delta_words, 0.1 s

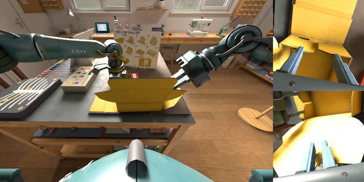R 113 211 259, -71 71 0, 71 71 3, 14. L -90 322 361, 0 100 1, -3 -1 100, 63. Base. Head 0 42. Camera 409, 0 67 75, 100 0 0

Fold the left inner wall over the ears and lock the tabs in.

R right 28 down 1 away 49 tipaway 0 open 35 L left 1 down 16 near 1 tipnear 1 open 2 B500500500
